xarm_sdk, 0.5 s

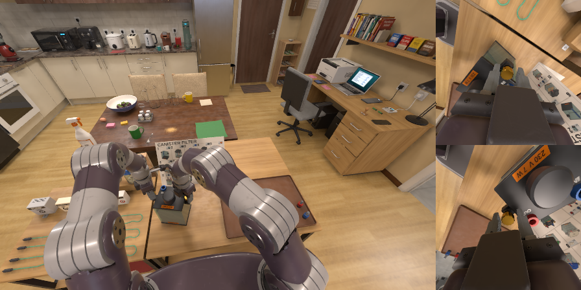R 439 81 958, 0 0 -100, 68 73 0, 37. L 482 249 961, -2 0 -100, 95 32 -2, 37. Base. Camera 25 -10 1687, 71 -10 -69, -14 -99 0
right.set_servo_cartesian([438.5, 81.3, 958.2, -179.9, 0.0, 137.0])
right.set_gripper_position(334)
left.set_servo_cartesian([481.9, 249.0, 960.6, -179.1, -0.2, 109.0])
left.set_gripper_position(334)
base.move(0.0, 0.0, 0.0)

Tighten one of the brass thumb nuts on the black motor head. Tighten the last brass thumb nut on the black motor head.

right.set_servo_cartesian([438.8, 80.4, 958.4, -180.2, 0.0, 199.1])
left.set_servo_cartesian([481.7, 248.2, 960.5, -179.8, -0.8, 171.1])
base.move(0.0, -0.1, 0.0)
